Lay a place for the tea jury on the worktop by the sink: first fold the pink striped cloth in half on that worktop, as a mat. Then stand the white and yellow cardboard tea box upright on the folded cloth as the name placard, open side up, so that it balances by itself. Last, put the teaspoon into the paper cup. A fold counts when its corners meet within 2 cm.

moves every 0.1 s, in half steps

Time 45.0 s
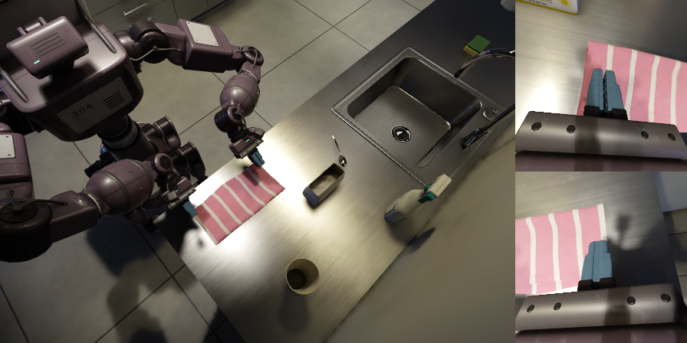C566 R454708310553561441426498432000e390630280 L506706351556557441428498430009e493702463

R448482444504488510536 L567446468489472503531e517504439
R439474431506488508500e403456451 L584438462489462506500e522500419
R433472422506490508535e387458450 L591442460487454510521
R432468418506492506500e377458457 L593450461488450513500
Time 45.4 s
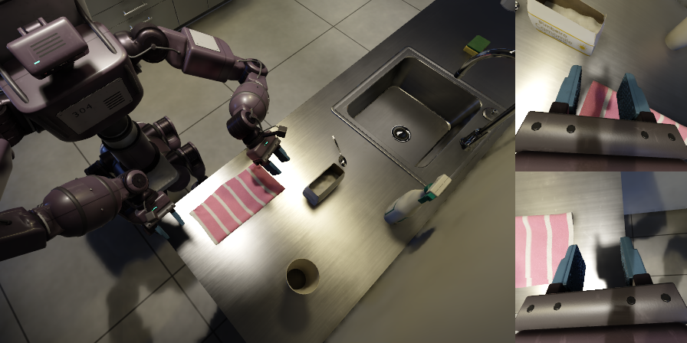C566 R441702295554566447432497427052e371621270 L524694343568556454451488413050e497702447

R432466418503494503514e375464466 L588464466490448516520
R435462418503498500500e372468474 L583476471493446519500
R438462418503500497500e375478483 L575490477496446518518
R448462422501500496500e384480491 L568502482499446518500
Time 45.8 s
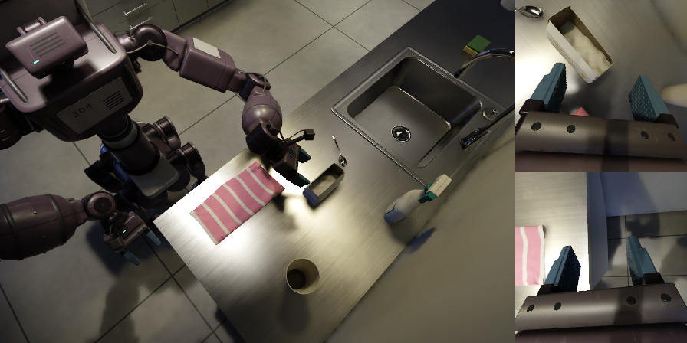C566 R428694277555566449434499425061e344615264 L541689337574564479489480403083e500699427

R456466433500500494500e404484499 L559510488502446518511
R469474451499502496500e432492501 L551514491503446517500
R480484466500502497500e455498501 L542522494506446517500
R491490483 L535526495510446515500
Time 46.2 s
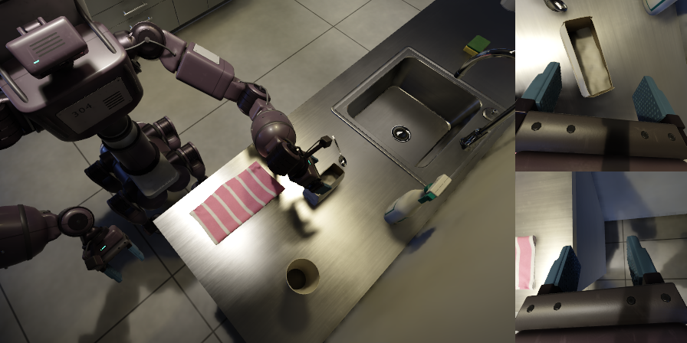C566 R422690268557565449433500426061e328613264 L551692335567573509530484406092e499695410

R496496493 L527526498513446515500
L516522501513452512500
L508522500512458511500e499454452
L503518500511466508500e517434477
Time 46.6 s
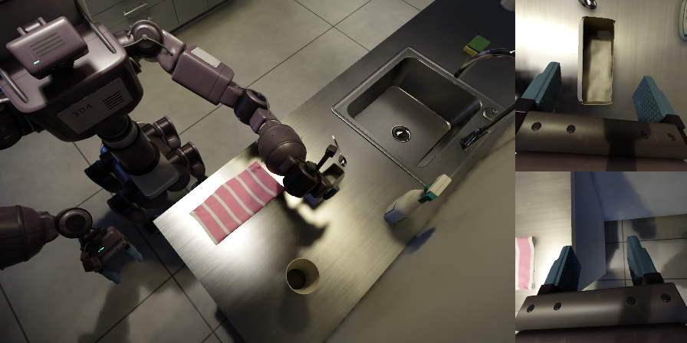C566 R421689268557565449433500426061e327613264 L555697335553577536560496420092e498688396

L503508503509474505500e522428491
L501506504504486504500e514456497
hold
hold
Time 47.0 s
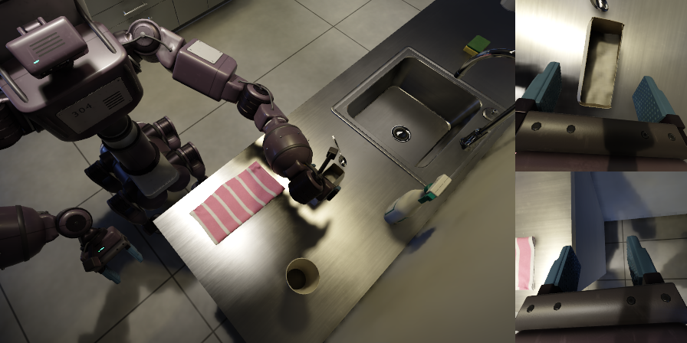C566 R421689268557565449433500426061e327613264 L555698335547577543567500426092e501678395

L500500500500500500500
L500500500
L500510500
L501524501
L504542504
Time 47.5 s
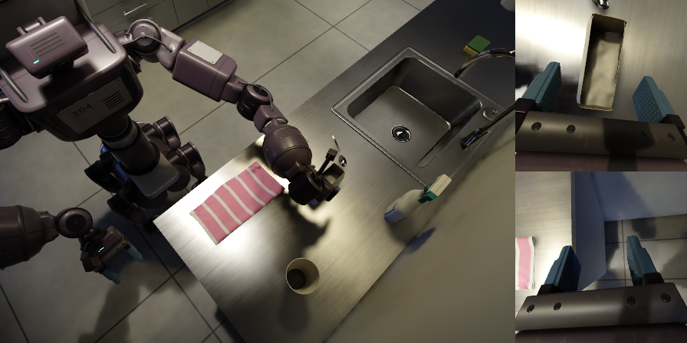C566 R421689268557565449433500426061e327613264 L555701335547577543568500426092e501679395

L504552504500502500497
L503554503
L501546501
L500536500
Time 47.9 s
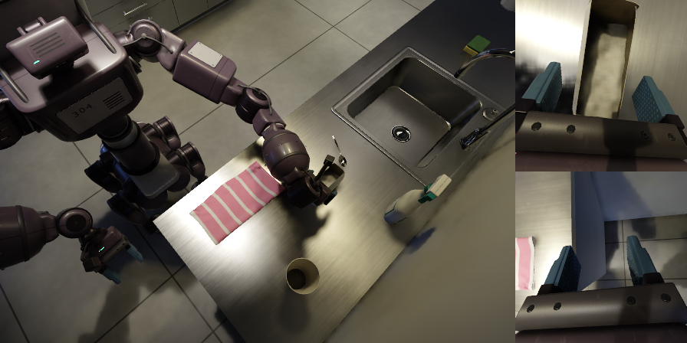C566 R421689268557565449433500426061e327613264 L556712336548577543567500426089e499683396

L500532500
L500520500500500500497
hold
L499500499500500500497
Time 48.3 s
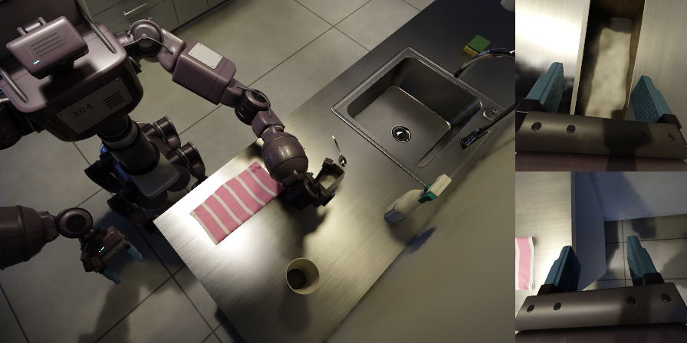C566 R421689268557565449433500426061e327613264 L556715336548577543567500426083e498685396

hold
L500500500500500500497
hold
L500500500500500500497
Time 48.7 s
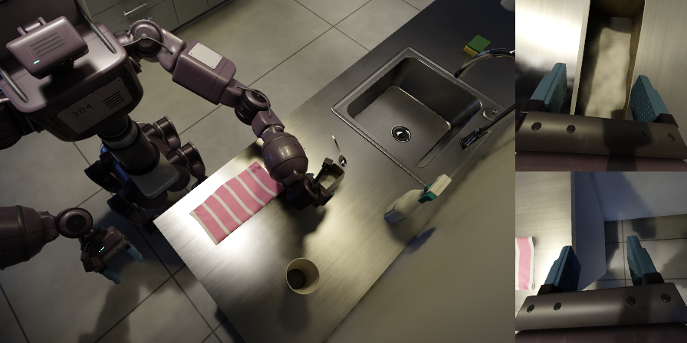C566 R421689268557565449433500426061e327613264 L556715336548577543567500426077e498685396

L500500500
L500500500500500500497
hold
L500500500500500500497
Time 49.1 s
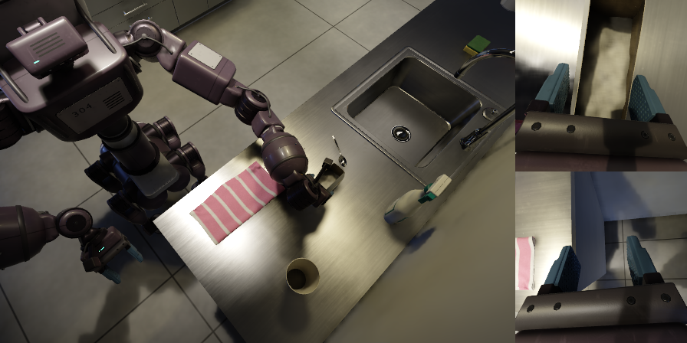C566 R421689268557565449433500426061e327613264 L556715336548577543567500426071e498685396

hold
L500500500500500500497
hold
L500500500500500500497
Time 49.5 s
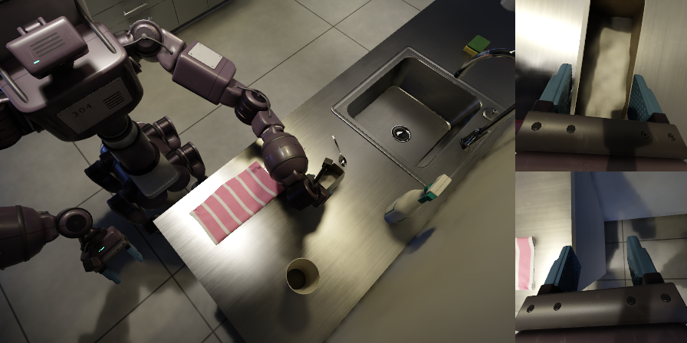C566 R421689268557565449433500426061e327613264 L556715336548577543567500426066e498685396

hold
L500500500500500500497
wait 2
L500496500
L500484500
L500468500
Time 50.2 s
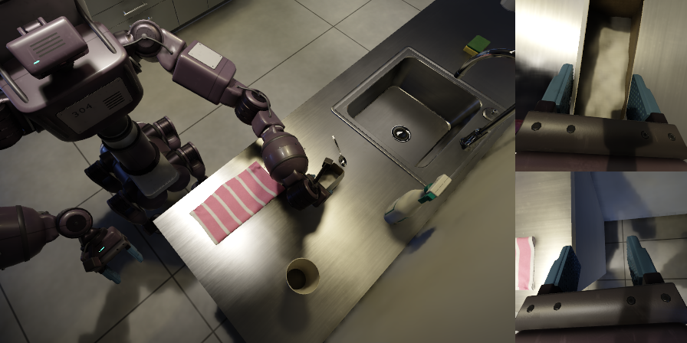C566 R421689268557565449433500426061e327613264 L556714336548577543567500426065e499685396

L500452500
L500448500
L500456500
L500470500
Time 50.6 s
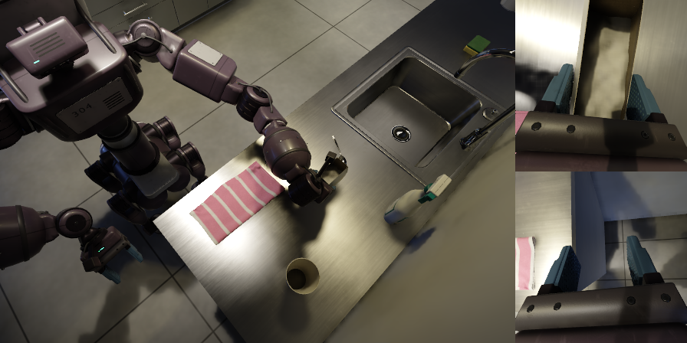C566 R421689268557565449433500426061e327613264 L556705336548577543567500426065e500681396

L500484500
hold
hold
L484500496
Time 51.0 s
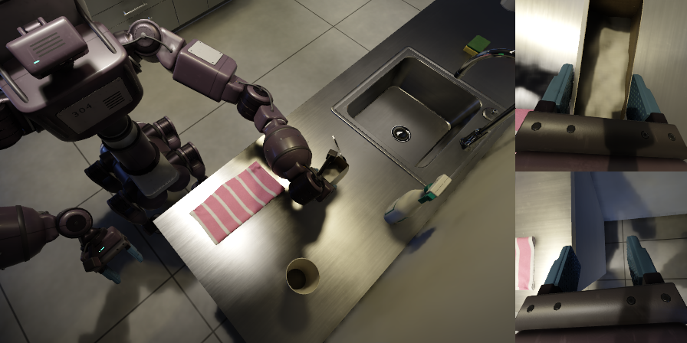C566 R421689268557565449433500426061e327613264 L556703336548577543567500426065e501680396

L466498492e509488511
R500500500 L446496487e520460519
L435494487e524440521
L420496485500500500500e520434514
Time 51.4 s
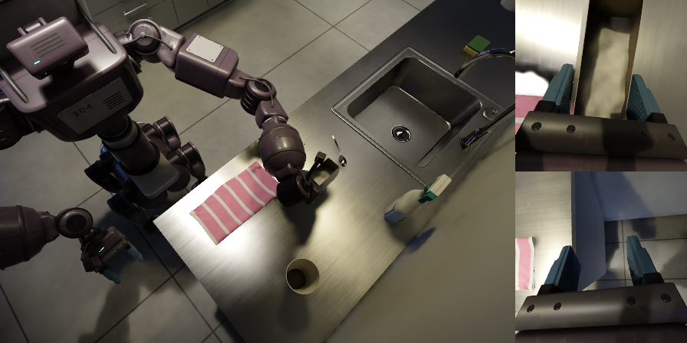C566 R422689268557565449433500426061e327613264 L546702334548577543567500426065e504674399

L405498484e514432503
L395498479500500500500e507434490
L389498480e500442480
L389496480501500501500e494448472
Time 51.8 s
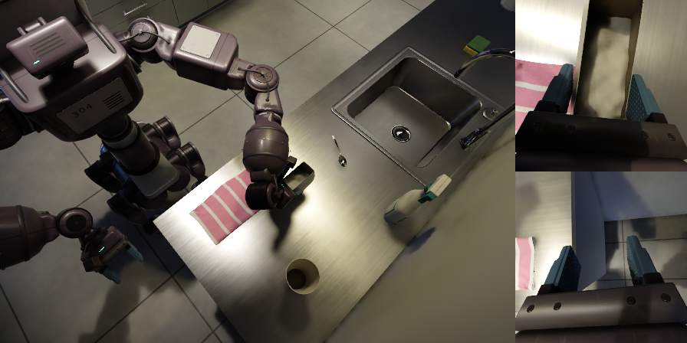C566 R422689268557565449433500426061e327613264 L525703330548576543567500425065e505661398

L391496481e489454465
L391496478500500500500e484452459
L389498477e479448452
L392498480500502500500e473444447
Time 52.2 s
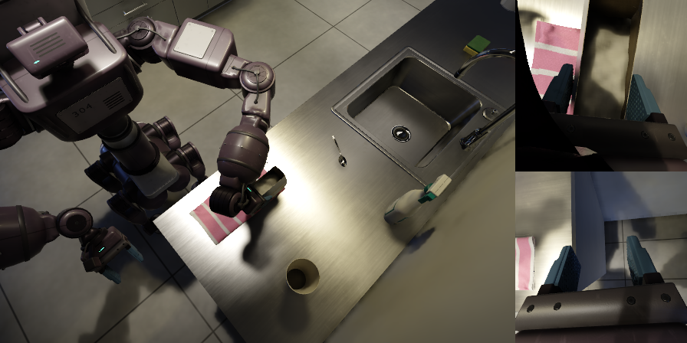C566 R422689268557565449433500426061e327613264 L503702326548576543567500425065e502651389

L401504482e468444447
L422516486e466454451
L446534490e472476460
L472546495e481492471
